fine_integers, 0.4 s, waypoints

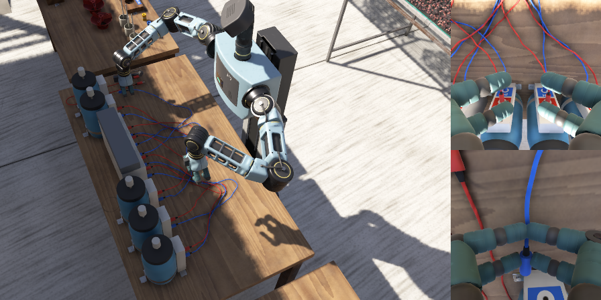R 436 -433 28, 3 0 -100, 10 100 0, 0, tips 19 -4 107, 19 6 108, -19 11 107, -19 -11 107. L 382 289 244, 0 0 -100, 0 100 0, 26, tips 19 21 109, 19 -21 109, -19 -21 109, -19 21 109. Base. Camera 755 1123 1626, -30 -52 -80, -89 45 5
43633,-43261,2816,1542,31075,-38,0,1857,-444,10720,1857,608,10753,-1857,1111,10736,-1857,-1145,10727,38179,28866,24372,-27,31385,24,2629,1857,2119,10925,1857,-2130,10936,-1857,-2115,10936,-1857,2101,10942,0,0,0

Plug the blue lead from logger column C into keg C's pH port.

45247,-41835,3016,49,31036,-22,0,1857,765,9566,1857,-1190,8857,-1857,-787,9037,-1857,722,9041,38266,28869,24314,-28,31388,19,2670,1857,2089,10971,1857,-2205,10919,-1857,-2127,10957,-1857,2130,10960,-39,6,4
